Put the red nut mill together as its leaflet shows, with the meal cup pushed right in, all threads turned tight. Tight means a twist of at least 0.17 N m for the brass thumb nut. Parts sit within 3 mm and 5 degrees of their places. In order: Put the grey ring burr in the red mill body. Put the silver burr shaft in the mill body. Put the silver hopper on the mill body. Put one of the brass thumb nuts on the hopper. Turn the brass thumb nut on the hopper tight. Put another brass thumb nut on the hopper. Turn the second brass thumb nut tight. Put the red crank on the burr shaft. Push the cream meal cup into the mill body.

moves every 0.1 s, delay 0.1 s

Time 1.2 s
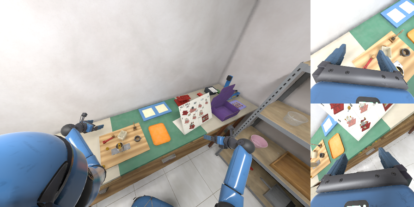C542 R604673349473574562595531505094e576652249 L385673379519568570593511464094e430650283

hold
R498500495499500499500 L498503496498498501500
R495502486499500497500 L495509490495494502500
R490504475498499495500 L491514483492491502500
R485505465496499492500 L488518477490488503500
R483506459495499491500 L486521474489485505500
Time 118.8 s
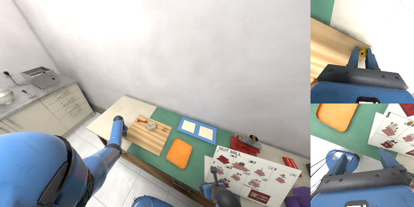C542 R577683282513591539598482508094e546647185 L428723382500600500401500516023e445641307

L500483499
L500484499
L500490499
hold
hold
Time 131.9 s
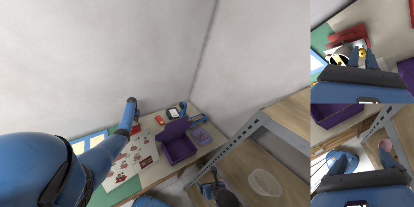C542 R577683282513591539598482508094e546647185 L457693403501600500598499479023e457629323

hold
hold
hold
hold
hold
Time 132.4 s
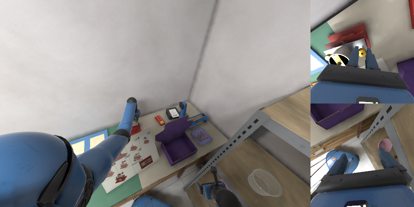C542 R577683282513591539598482508094e546647185 L457693403500600500598500478023e456629323

L500500500
hold
L500499501
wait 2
L501504500
L503509499
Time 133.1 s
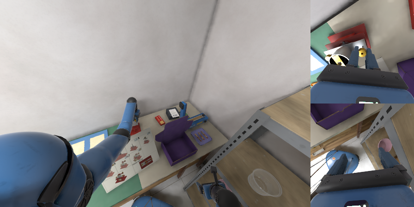C542 R577683282513591539598482508094e546647185 L457694403500600500598500478023e456629324

L503510499
L501510500
L500509500
L500512500
L500513500499500500500
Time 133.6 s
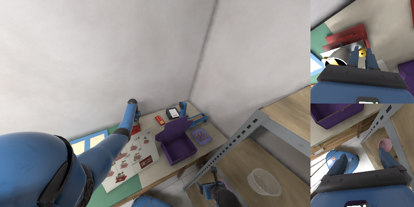C542 R577683283513591539598483508094e546647186 L458698405501600501598500478023e457628326

hold
hold
hold
L499501499500523500500
L499501499500546500500
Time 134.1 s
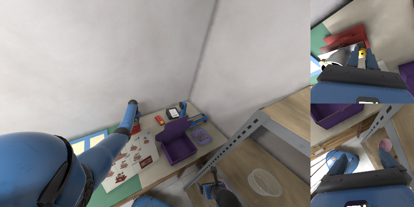C542 R577683282513591539598483508094e546647185 L458699404500600500594500465023e457627325

L499501499500554500500
L499501500500555500500
L499501500500555500500
L498501500500555500500
L498501500500555500500
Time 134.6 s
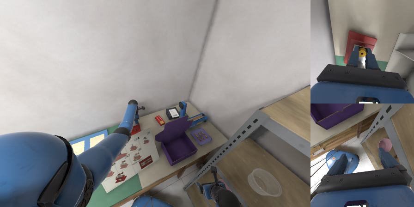C542 R577683282513591539598483508094e546647186 L458699404500600500519500402023e457627325

L498501500500555500500
L498501501500555500500
L498501501500555500500
L498501501500555500500
L498501501500555500500
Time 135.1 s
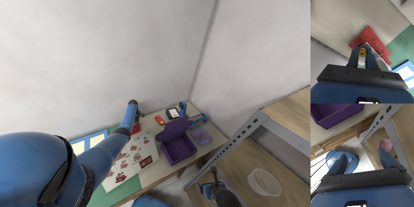C542 R577683282513591539598483508094e546647186 L458699403500600500425500434023e457628325

L498501502500555500500
L499501502500555500500
L499501502500556500500
L499501502500556499500
L499501502500555499500
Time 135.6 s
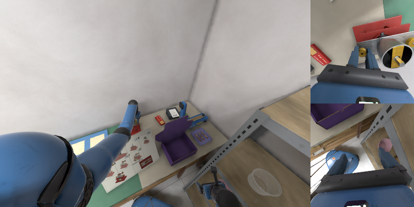C542 R577683282513591539598483508094e546647186 L458699403500600499405500531023e457627325

L499501502501555500500
L500501502501555500500
L500501502500555499500
L500501501500555499500
L500501501501555499500
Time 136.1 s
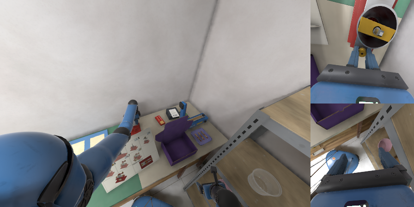C542 R577683282513591539598482508094e546647186 L458700404500600499478501598023e457627325

L500500501500555499500
L500500501500555500500
L500500500501555500500
L500500500500555499500
L500500500500554500500
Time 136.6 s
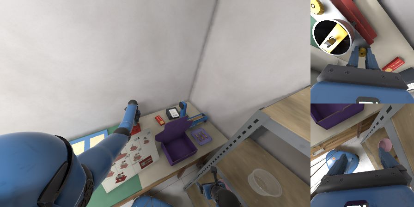C542 R577683282513591539598483508094e546647185 L458700403500600499574500568023e457627325

L500500500500551500510
L500500500500534500509
L500500500500515500500
hold
L500500500
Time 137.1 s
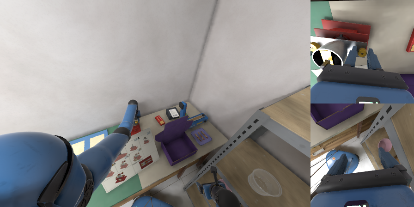C542 R577683282513591539598482508094e546647185 L458700403500600499598500521032e457627325

hold
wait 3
L500500500500477500500
L500500500500454500500
L500499500500447500500
L500499500500446500500
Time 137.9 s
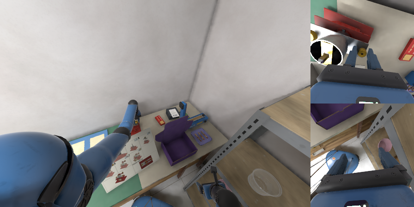C542 R577683282513591539598482508094e546647185 L458700403500600499579500561032e457627325

L500500499500445500500
L500500499500445500500
L500500500500446501500
L500500500500446501500
L500499500500445500500
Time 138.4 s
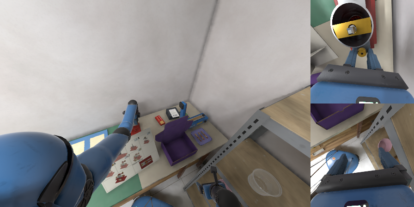C542 R577683282513591539598482508094e546647185 L458700403500600500488500599032e457627325

L500500500500445500500
L500500500500446500500
L500499500500446500500
L500499499500445500500
L500500499500445500500
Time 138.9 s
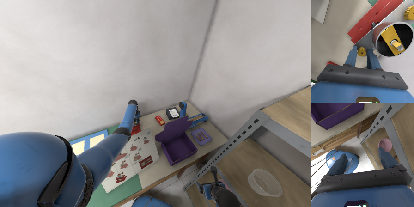C542 R577683282513591539598482508094e546647185 L458700403500600500408500539032e457628325

L500500500499446500500
L500500500499446500500
L500500500500446500500
L500500500500445500500
L500499500500445501500
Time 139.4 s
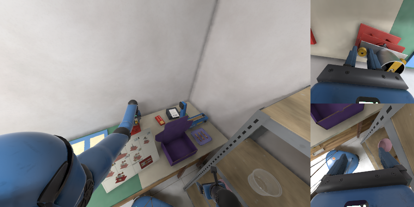C542 R577683282513591539598483508094e546647185 L458700403500600499419500441032e457627325

L500499500500446501500
L500500500500446500500
L500500500500445500500
L500500500500445500500
L500500500500446500500
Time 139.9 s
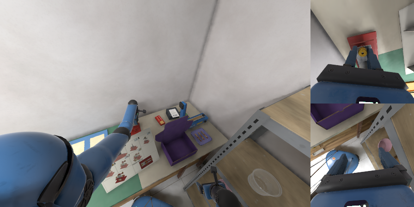C542 R577683282513591539598483508094e546647185 L458700403500600499510499401032e457627325

L500500499500446501500
L500499499500445501500
L500499500500445500500
L500500500500449500481
L500500500500466500500
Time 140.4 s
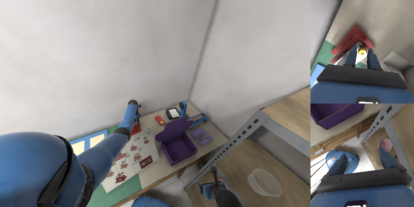C542 R577683282513591539598483508094e546647185 L458700403500600499591499458032e457627325

L500500500500486500500
L500500500500496500500
hold
hold
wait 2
L499500500500523500500
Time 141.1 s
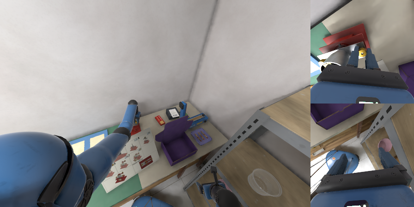C542 R577683282513591539598483508094e546647185 L458700403501600499598499478023e457627325

L499500500500546500500
L499500500500554500500
L499500500500555500500
L499499500501555500500
L499499500500555500500
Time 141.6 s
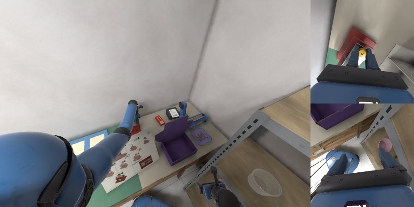C542 R577683282513591539598483508094e546647185 L458700403500600499556499417023e457627325

L499499500500555500500
L499499501500555499500
L499499501500554499500
L499499501500554500500
L499499501500555500500
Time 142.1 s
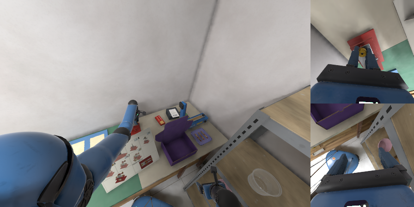C542 R577683282513591539598483508094e546647185 L458700403500600499449500414023e457627325

L499499501501555500500
L499499501501555500500
L499499501500555500500
L499499501500555499500
L499499501500555499500
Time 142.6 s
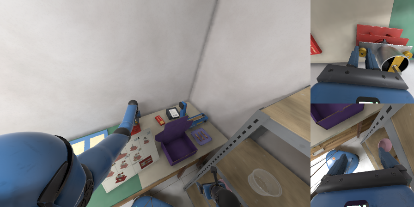C542 R577683282513591539598483508094e546647185 L458700403500600499400500501023e457627325

L499499501500555500500
L500499501501555499500
L500499501500555499500
L500499501500554499500
L500499501500554499500
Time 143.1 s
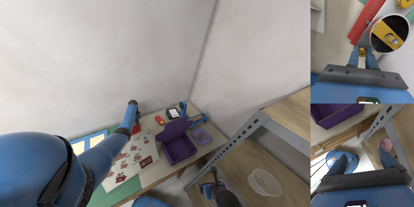C542 R577683282513591539598483508094e546647185 L458700403500600499450501587023e457627325

L500499501500555499500
L500499501500555500500
L500499501500554500500
L500499501500554499500
L500499500500555499500
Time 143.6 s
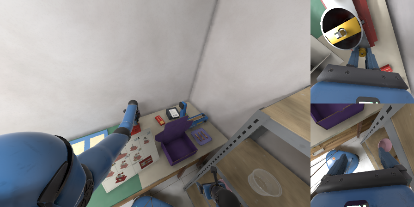C542 R577683282513591539598483508094e546647185 L458700403500600499540501592023e457627325

L500499500500555499500
L500499500500551500510
L500499500500534500509
L500499500500515500500
hold
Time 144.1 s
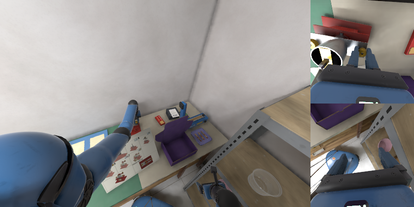C542 R577683282513591539598482508094e546647185 L458700404500600499597500523033e457627325

hold
hold
hold
L500499500500477500500
L500499500500454500500
L499500500500446500500
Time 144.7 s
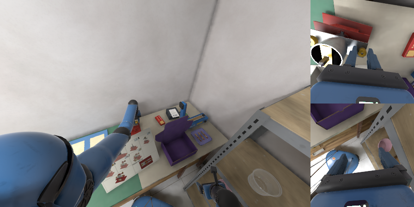C542 R577683282513591539598483508094e546647185 L458700403500600499585500553032e457627325

L500500500500446500500
L500500500500446500500
L500500499500445501500
L500500499500445501500
L500499500500446500500
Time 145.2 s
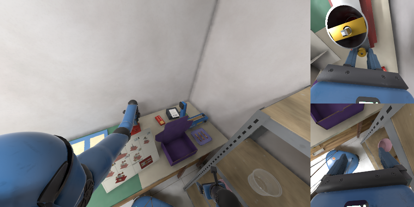C542 R577683282513591539598482508094e546647185 L458700403500600500497500600032e457627325

L500499500500446500500
L500500500500445500500
L500500500500446500500
L500500500500446500500
L500499500500445500500
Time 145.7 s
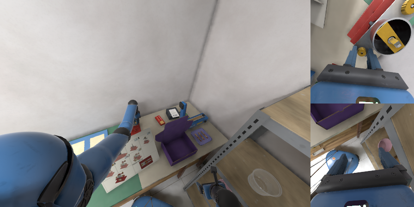C542 R577683282513591539598482508094e546647185 L458700403500600500413500549032e457628325

L500499499499445500500
L500500499499446500500
L500500500500446501500
L500500500500445501500
L500500500500445500500
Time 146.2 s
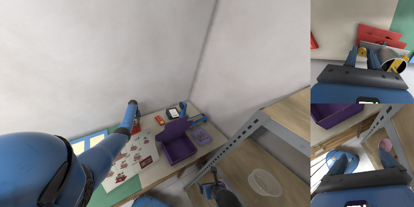C542 R577683282513591539598482508094e546647185 L458700403500600499414500449032e457627325

L500499500500446500500
L500499500500446500500
L500500500500446500500
L500500500500445500500
L500499500500445501500
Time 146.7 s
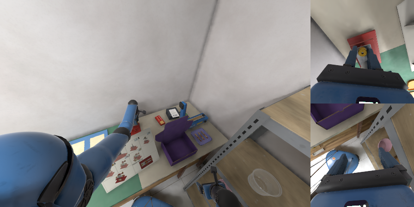C542 R577683282513591539598482508094e546647185 L458700403500600499499499400032e457627325

L500500500500446501500
L500500500500446500500
L500500500500445500500
L500499500500445500500
L500499499500449500481
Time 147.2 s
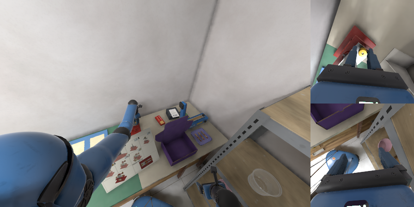C542 R577683282513591539598482508094e546647185 L458700404500600499586499449032e457627325

L500500499500466500500
L500500500500485501500
hold
hold
hold
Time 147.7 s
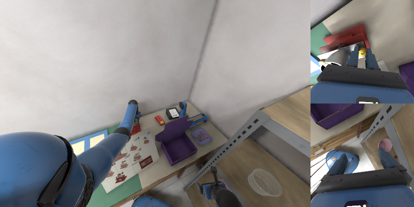C542 R577683282513591539598483508094e546647185 L458700403500600500598500478024e457627325

hold
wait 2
L499500500500523500500
L499500500500546499500
L499500500500554499500
L499500500500555499500
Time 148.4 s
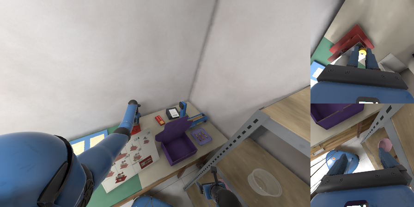C542 R577683282513591539598483508094e546647185 L458700403500600500572500431023e457627325

L499500500500555499500
L499500500500555500500
L499500500500555500500
L499500500500555500500
L498500501500555500500
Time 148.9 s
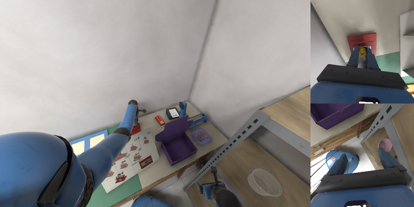C542 R577683282513591539598483508094e546647185 L458700403500600500477500403023e457628325

L498500501500555499500
L498500501500555499500
L499500501500555500500
L499500501500555500500
L499500501501555500500
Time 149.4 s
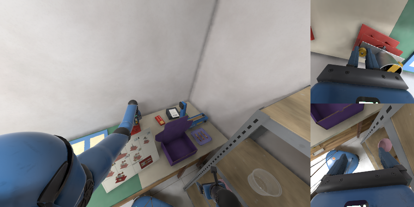C542 R577683282513591539598483508094e546647185 L458700403500600499405500470023e457627325

L499499501501555500500
L499499501500555500500
L499499501500555500500
L499499501500555499500
L500499501500555499500
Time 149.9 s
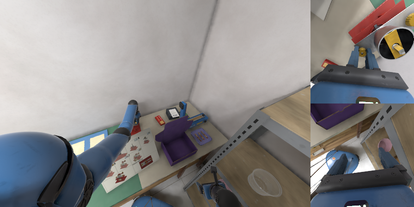C542 R577683282513591539598483508094e546647185 L458700403500600499426500567023e457628325

L500499501500555499500
L500499501500555499500
L500499501500554499500
L500499501500554499500
L500499501500555499500
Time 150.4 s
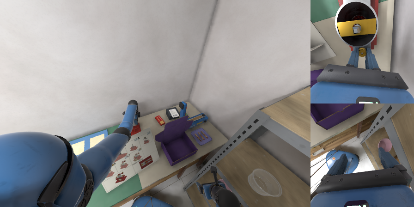C542 R577683282513591539598482508094e546647185 L458700403500600499520501598023e457627325

L500499500500555499500
L500499500500554500500
L500499500500554500500
L500499500500551499510
L500499500500534499509
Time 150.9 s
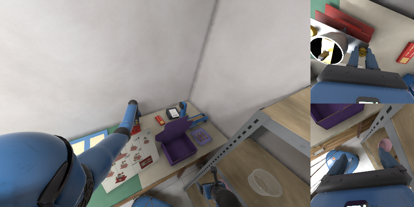C542 R577683282513591539598483508094e546647185 L458700403500600499594500535023e457627325

L500499500500515500500
L500499500500505500500
L500500499
hold
hold
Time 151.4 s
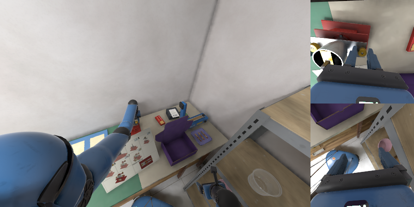C542 R577683282513591539598483508094e546647185 L458700403500600499598500521032e457627325

L500500500
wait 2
L500500500500477500500
L500500500500454500500
L500499500500446500500
L500499499500445501500
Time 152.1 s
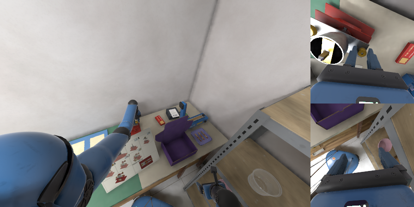C542 R577683282513591539598482508094e546647185 L458700404501600499572500569032e457627325

L500500499500445501500
L500500500500446500500
L500500500500446500500
L500500500500446500500
L500500500500445500500
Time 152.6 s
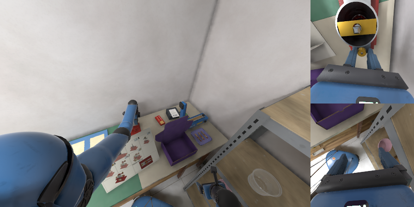C542 R577683282513591539598483508094e546647185 L458700403500600500478500597032e457628325

L500499500500445500500
L500499500499446501500
L500500500499446501500
L500500500500445500500
L500500499500445500500
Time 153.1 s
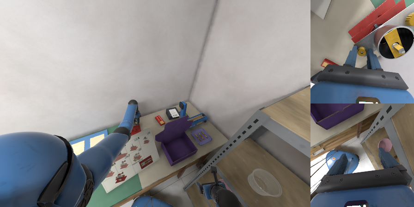C542 R577683282513591539598483508094e546647185 L458700403500600499404500530032e457627325

L500499499500446500500
L500499500500446500500
L500500500500445500500
L500500500500445500500
L500500500500445501500
